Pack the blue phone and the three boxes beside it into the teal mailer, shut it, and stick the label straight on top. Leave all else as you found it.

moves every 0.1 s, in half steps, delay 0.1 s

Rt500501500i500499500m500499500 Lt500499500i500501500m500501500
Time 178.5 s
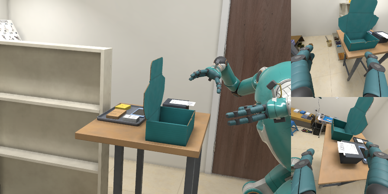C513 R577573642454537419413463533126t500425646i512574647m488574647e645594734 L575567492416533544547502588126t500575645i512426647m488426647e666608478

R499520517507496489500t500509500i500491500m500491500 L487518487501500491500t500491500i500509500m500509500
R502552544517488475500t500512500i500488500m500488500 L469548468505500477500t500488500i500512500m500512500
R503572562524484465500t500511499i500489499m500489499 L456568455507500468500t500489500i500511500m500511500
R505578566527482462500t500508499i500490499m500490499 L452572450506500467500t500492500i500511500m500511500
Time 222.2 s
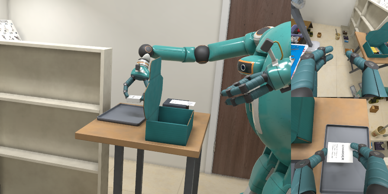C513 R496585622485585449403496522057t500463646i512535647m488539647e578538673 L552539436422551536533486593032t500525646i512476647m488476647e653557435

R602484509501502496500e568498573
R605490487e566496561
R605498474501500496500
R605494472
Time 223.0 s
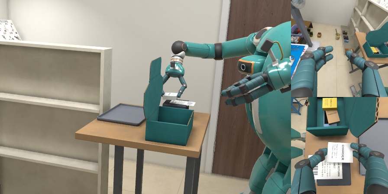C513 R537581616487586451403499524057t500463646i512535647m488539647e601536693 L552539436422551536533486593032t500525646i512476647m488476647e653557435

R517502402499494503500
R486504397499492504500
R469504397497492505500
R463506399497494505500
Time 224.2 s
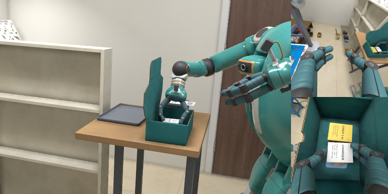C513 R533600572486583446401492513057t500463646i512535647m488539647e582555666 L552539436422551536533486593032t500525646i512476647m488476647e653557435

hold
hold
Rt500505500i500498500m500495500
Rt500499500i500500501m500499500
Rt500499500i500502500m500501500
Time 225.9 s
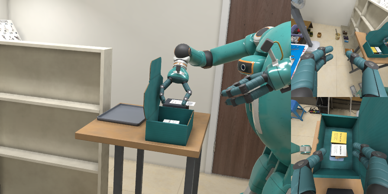C513 R534577577484581443401492515067t500458646i512541647m488542647e581544673 L552539436422551536533486593032t500525646i512476647m488476647e653557435

R509414566472504499500
R507416567472504499500
R505416566471504501500
R490420560473504500500
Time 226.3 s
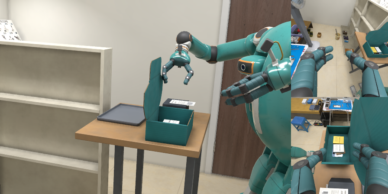C513 R536558591483568429402495519067t500457646i512541647m488542647e592540686 L552539436422551536533486593032t500525646i512476647m488476647e653557435

R466424551472504499500
R439430539475502500500
R421440528479502500500
R432456516485502499500
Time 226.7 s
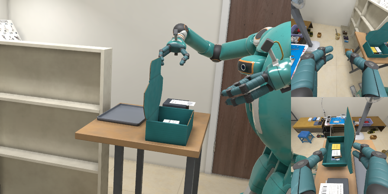C513 R529541602481553417402499522067t500457646i512541647m488542647e596538690 L552539436422551536533486593032t500525646i512476647m488476647e653557435

R466480505
R494496500498502501500
hold
hold
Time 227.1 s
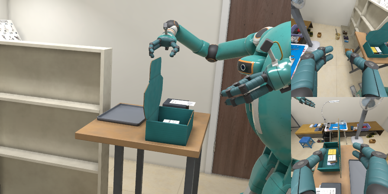C513 R520535604480547414403501523067t500457646i512541647m488542647e591538686 L552539436422551536533486593032t500525646i512476647m488476647e653557435

R498506492t500505500i500495500m500495500
R495510485501500502500
R495510478t500505500i500495500m500495500
R495510478501500504500t500505500i500495500m500495500
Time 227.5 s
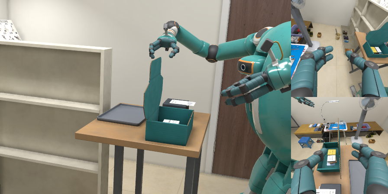C513 R519536602479547414403500523059t500461646i512538647m488538647e590539685 L552539436422551536533486593032t500525646i512476647m488476647e653557435

R496512480t500505500i500495500m500495500
R496512482501500502500t500505500i500495500m500494500
R496510482501500502500t500505500i500495500m500494500
R496510480501500502500t500506500i500495500m500494500
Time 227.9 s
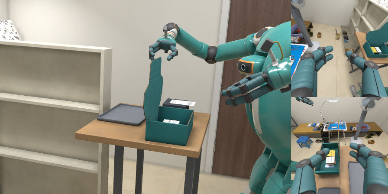C513 R518539597479547414403498523048t500467646i512532647m488532647e589540683 L552539436422551536533486593032t500525646i512476647m488476647e653557435

R496510480501500502500t500506500i500494500m500494500
R496510480501500504500t500506500i500494500m500493500
R497510484500500506500t500506500i500494500m500493500
R498508486501500508500t500506500i500494500m500493500
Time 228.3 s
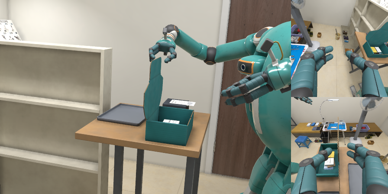C513 R517541593478547415403496523034t500474646i512526647m488524647e588542681 L552539436422551536533486593032t500525646i512476647m488476647e653557435

R499506492504500511500t500506500i500494500m500493500
R501500497503500516500t500506500i500494500m500493500
R503500501504500520500t500506500i500494500m500493500e513498513
R502500499504500520500t500506500i500494500m500493500
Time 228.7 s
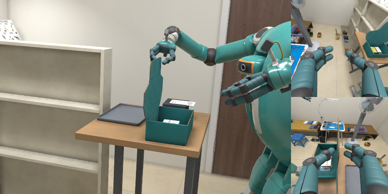C513 R517542592473546416404486523019t500482646i512519647m488516647e589543682 L552539436422551536533486593032t500525646i512476647m488476647e653557435

R502500499506502519500t500506500i500494500m500493500
R504502499504500520500t500506500i500494500m500493499
R506502500506500523500t500506500i500494500m500493499
R506502500507500527500t500506499i500494499
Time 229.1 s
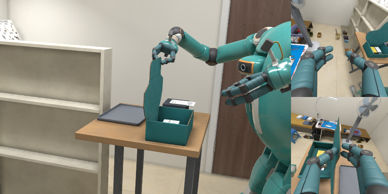C513 R518542592466545417407470522004t500489646i512512647m488508647e592543684 L552539436422551536533486593032t500525646i512476647m488476647e653557435

R512502498509500535500t500505498i500495498m500496499
R516504497509500541500t500516491i500486493m500489494
R520508496511500547500t500526484i500477488m500481489
R520510496512500551500t500529481i500473485m500480488
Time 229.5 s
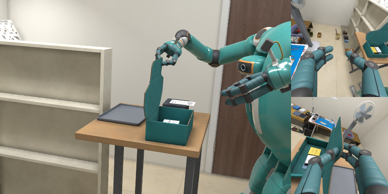C513 R520542591456541420416449520000t500491646i512512648m488504646e596545686 L552539436422551536533486593032t500525646i512476647m488476647e653557435

R522516497514500556500i500472485
R524520496516500562500t500527483
R522526497517500564500i500471484
R518532498517502566500
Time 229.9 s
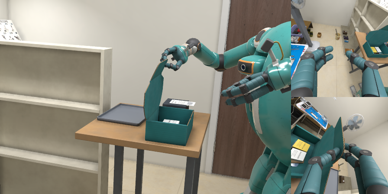C513 R525544590442527423444418513000t500493644i512513647m488503645e604552688 L552539436422551536533486593032t500525646i512476647m488476647e653557435

R516536499517502564500
R513538500516500562500
R509538501516500562500
R503540503517502564500
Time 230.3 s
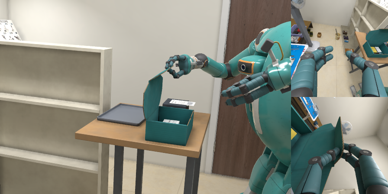C513 R529549589434505425488401503000t500493644i512512647m488503645e615562687 L552540436422551536533485593032t500525646i512476647m488476647e653557435

R499540503516502562500
R497538503515502560500
R493534504514500556500
R489532506514500550500
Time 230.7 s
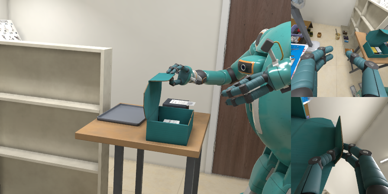C513 R529555589437483424534406493000t500493644i512511646m488503645e620567685 L552539436422551536533485593032t500525646i512476647m488476647e653557435

R489528506512502542500
R490522503509502535500
R494514502506500519500i500474487
hold
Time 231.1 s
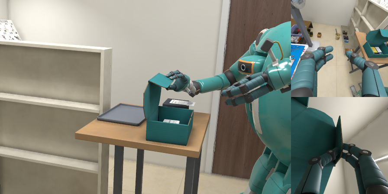C513 R528560589445469422564425485000t500493644i512510646m488504645e617569682 L552539436422551536533486593032t500525646i512476647m488476647e653557435

hold
R497504503500502500500
hold
R498502501
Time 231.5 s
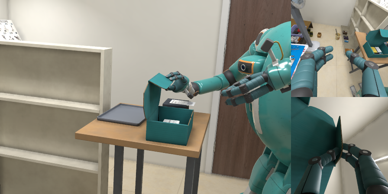C513 R528560589445469422565425485000t500493644i512510646m488504645e617570681 L552539436422551536533486593032t500525646i512476647m488476647e653557435

hold
R499500503499500496500t500520489i500480491m500484492
R503494501495500478500t500507497i500493498m500494498
R504486501491500459500t500499500i500501500m500501500
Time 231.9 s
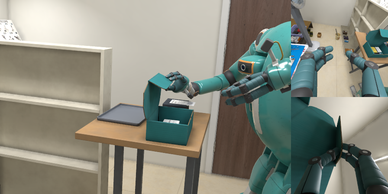C513 R528560589443471423560421486000t500492645i512510647m488504646e618569682 L552539436422551536533486593032t500525646i512476647m488476647e653557435

R506482500488500449500t500498500i500502500m500502500
R506482498487500447500t500497499i500503499m500503499
R504480501487500447500t500496499i500503499m500503499
R503478503487500447500t500488500i500512499m500515499
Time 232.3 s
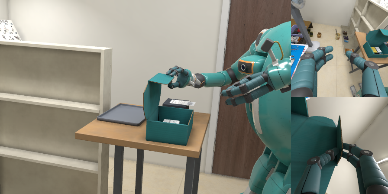C513 R529557589436485425530405493004t500490644i512514647m488509646e620567685 L552539436422551536533486593032t500525646i512476647m488476647e653557435

R502478508488500449500t500487501i500515500m500518500
R502476514488498449500i500514499m500516500
R505470528488498449500t500495501i500507500m500506501
R508468544487500447500i500499500m500500501
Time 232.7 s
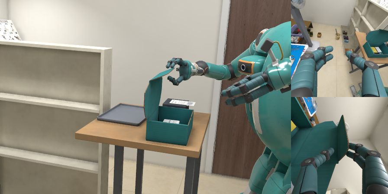C513 R530552592434504425492400502033t500477645i512529646m488526646e619562688 L552539436422551536533486593032t500525646i512476647m488476647e653557435

R512476555488504449500i500495500
R517484564486506450500t500499500i500495500m500498500e528406548
R522496567486510450500e540404544
R524500562487512454500e541406535
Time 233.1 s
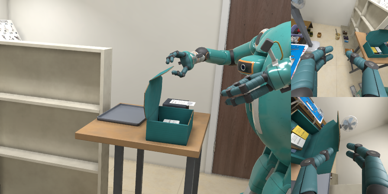C513 R533548606436523426452414514032t500475646i512525646m488524647e624538701 L552539436422551536533486593032t500525646i512476647m488476647e653557435

R517502539491508471500
R504500513
hold
hold
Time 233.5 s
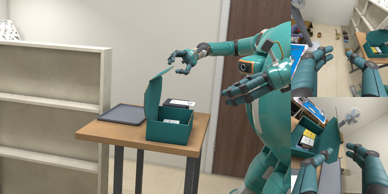C513 R536549611437529428442421520032t500475646i512525646m488524647e627531704 L552539436422551536533486593032t500525646i512476647m488476647e653557435

B499500499
B494497490
B484493474
B472490457
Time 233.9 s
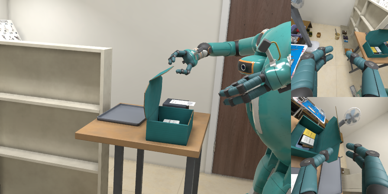C513 R539549615435529430442421521032t500475646i512525646m488524647e635531705 L550540440423551539536485592032t500525646i512476647m488476647e651557436

B463487444
B458486437
B458486437
B463487444
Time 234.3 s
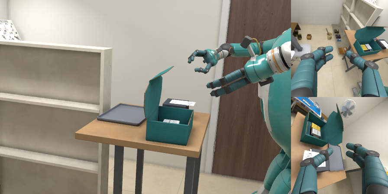C513 R568549637423528442447421531032t500475646i512525646m488524647e677531708 L548539463431551551552486584032t500525646i512476647m488476647e646557440

B472490455
B483494472
hold
hold
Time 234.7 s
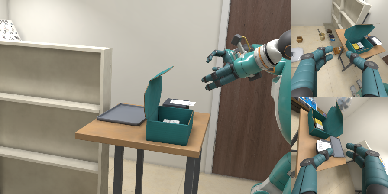C513 R585548645418528450451421536032t500475646i512525646m488524647e699531706 L548539474436551558560486579032t500525646i512476647m488476647e643557443

hold
hold
hold
hold
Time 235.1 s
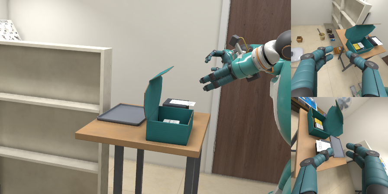C513 R583549645418528450450421536032t500475646i512525646m488524647e698531706 L547539474436551557559486579032t500525646i512476647m488476647e643557443

hold
R463506485492500482500 L470514531496520501500
R428510467482498464500 L445528562493538504500
R411512458479496454500 L430536575494546506500
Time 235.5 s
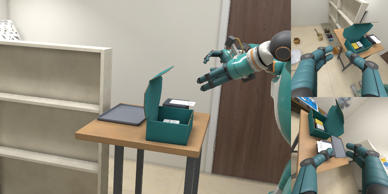C513 R576550642423535447441430541032t500475646i512525646m488524647e687536706 L542542480444552565570488570032t500525646i512476647m488476647e635556443

R412514457479496454500 L430534575494546506500
R417512458479498456500 L434532574491546505500
R417514460481498456500 L436532574491546505500
R416514460481498456500 L432534575494546506500
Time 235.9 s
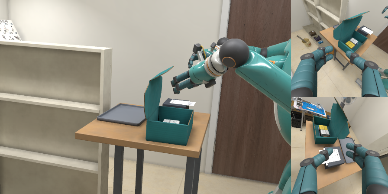C513 R558553633438550439421461547032t500475646i512525646m488524647e659540700 L528549497467554578591494542032t500525646i512476647m488476647e614552448

R413514459479498456500 L430536575494544506500e389484559
R411514459480498458500 L432534575491542505500e389482572
R409516460483500461500 L430532577493538504500e392476583
R407518465489500474500 L427524574495524504500e408476585
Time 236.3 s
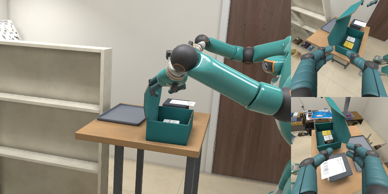C513 R539557624457557430413494549032t500475646i512525646m488524647e634538686 L514557514492557582599499511032t500525646i512476647m488476647e590548463

R410516470494500489500 L429518567497512503500
R443514485499502496500 L457512541
L486502515
R499500504 L500498500
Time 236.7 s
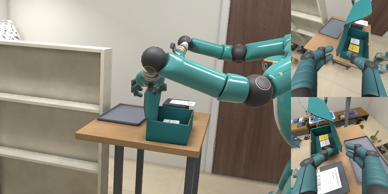C513 R527559619461558428413501549032t500475646i512525646m488524647e623536674 L504560523496558582600499505032t500525646i512476647m488476647e580544474

hold
hold
hold
R498500501 L497500499
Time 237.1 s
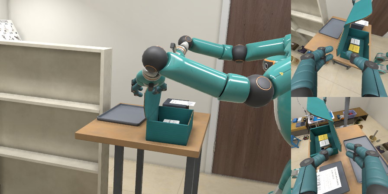C513 R527559620460558429413500549032t500475646i512525646m488524647e623536674 L504560523495558581600500506032t500525646i512476647m488476647e580544474

R499500503 L497500497
hold
L500502500
hold
hold
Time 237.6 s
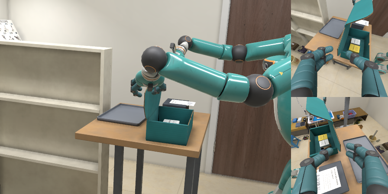C513 R527559620460558429413500549032t500475646i512525646m488524647e623536674 L504560523495558581600500506032t500525646i512476647m488476647e580544474

R493514484t500505500i500496501m500495500 L497510511t500494500i500505500m500505500
R488526468500498500500 L492520521500502500500
R484530465t500505500i500495500m500495500 L492524526t500494500i500506500m500506500
R485522473t500504500i500494500m500496500 L496520527t500497499i500502499m500502499
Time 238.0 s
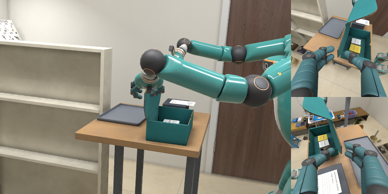C513 R525563615461558428413500549023t500480645i512521647m488520647e620538670 L503563526496558581600500505021t500519646i512481647m488481647e579545477

R488520475t500506499i500495499m500496499 L500516525t500491497i500506498m500506498
R488518477t500502500i500497500m500498500 L501516523t500499500i500502500m500502500
R491512486t500505499i500496499m500496499 L499512515
Rt500499500i500499500m500500501
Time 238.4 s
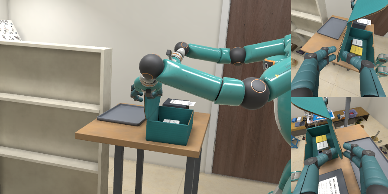C513 R522567610461558429413500548015t500484645i512516646m488516646e618539666 L503567531496558581600500505015t500516645i512484646m488484646e579547479

hold
Lt500501500
hold
Ri500501500
R502500499 L502498499
hold
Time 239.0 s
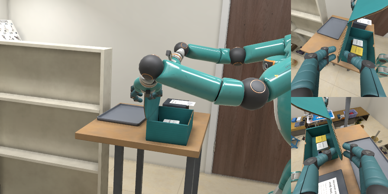C513 R522567610460558429413500549016t500483645i512516646m488517647e618539666 L503567531496558581600500505017t500517646i512483647m488483647e579547479

hold
hold
Rt500503500i500496500m500495499 Lt500496500i500504500m500504500
Rt500504500m500494499 Lt500495500i500505500m500505500
Rt500504500i500496500 Lt500495500i500505500m500505500
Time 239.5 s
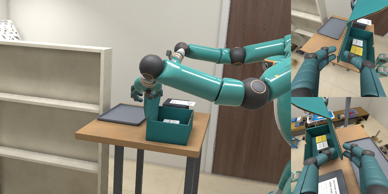C513 R522567610460558429413500549015t500483645i512516646m488516647e618539666 L503566531496558581600500505015t500517646i512484647m488484647e579547479

Rt500504500i500495500m500495500 Lt500495500i500505500m500505500
Rt500504500m500496500 Lt500495500i500505500m500505500
Rt500504500i500495500m500495500 Lt500495500i500505500m500505500
Rt500504500i500495500m500498500 Lt500500499i500505500m500501500
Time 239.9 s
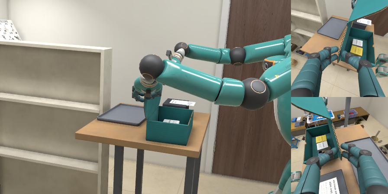C513 R522567610460558429413500549003t500489645i512510646m488510647e618539666 L503566531496558581600500505002t500510646i512491647m488490647e579547479

Rt500499500i500495500m500500499 Lt500497498i500501499m500503498
Rt500502499i500499499m500497498 Lt500493497i500503498m500506497
Rt500506497i500497498m500493497 Lt500489495i500505497m500509496
Rt500511495i500495497m500491497 L500500500t500489495i500506497
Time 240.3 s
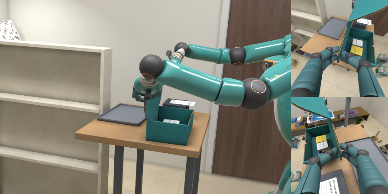C513 R522567610460558429413500549001t500490645i512506646m488509646e618539666 L503566531496558581600500505000t500509645i512494646m488491647e579548479

hold
R500498500500502500500 L502500499500498500500m500509496
R504498499500516500500i500494497 L506500498500484500500
R510500497500532500500m500491496 L512500498502470499500
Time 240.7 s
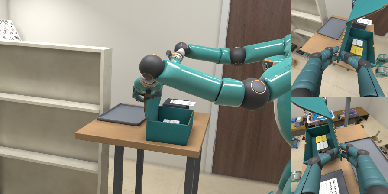C513 R522567610460558429413500549000t500491645i512506646m488508646e618539666 L503566531496558581600500505000t500508645i512494646m488491646e579548478

R515500495500538500500 L516500499502462499500
R515500495500538500500 L516500499502462499500
R515500493500538500500 L517500501500462500500
R515500493497540499500 L517500501499462498500e549526469
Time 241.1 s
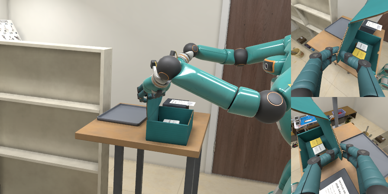C513 R525567609441558444430499572000t500491645i512505645m488509647e626540676 L506566531473558577594500533000t500508645i512494646m488490647e592556467

R518500490497540499500i500496498m500489495 L520500502501462497500
R518500486499540498500 L523500505502462499500t500491496i500505498m500512495
R521500481499538498500 L530500509502462499500
R523500474498538501500 L534500514502464499500
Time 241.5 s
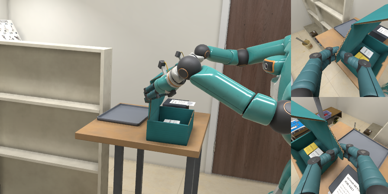C513 R528567608429558460450499587000t500492644i512506645m488511647e627542677 L509566531454558567583501556000t500508644i512494646m488489647e599560463

R523500467498528501500e491526471 L538500521502474499500
R521500460498516501500e487516473 L538498527502484499500
R514500453500508500500 L532500534
R507502451t500507497i500493497m500490497 L526500540e497518518
